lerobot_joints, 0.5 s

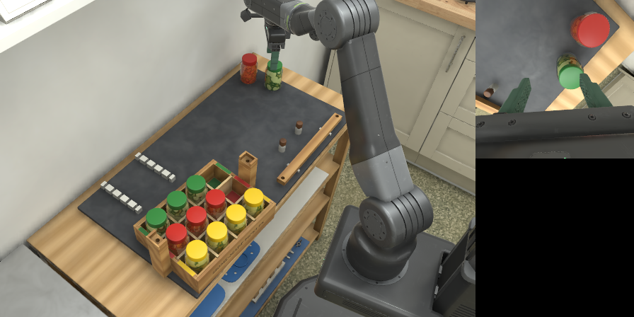R joints 37 48 55 0 77 -66, 525 -429 155, 0 0 -100, 48 -88 0, 72. Torso joints 426. Base. Camera 158 679 1056, 25 -59 -77, -91 -42 3
{"j1.pos": 36.7, "j2.pos": 48.3, "j3.pos": 54.8, "j4.pos": 0.0, "j5.pos": 76.9, "j6.pos": -65.6, "grip.pos": 65, "t1.pos": 426.0, "forward.pos": 0.0, "left.pos": 0.0, "turn_left.pos": 0.0}

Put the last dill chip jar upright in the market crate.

{"j1.pos": 39.2, "j2.pos": 51.6, "j3.pos": 48.7, "j4.pos": -0.2, "j5.pos": 79.4, "j6.pos": -68.0, "grip.pos": 65, "t1.pos": 426.1, "forward.pos": 0.0, "left.pos": 0.1, "turn_left.pos": 0.0}
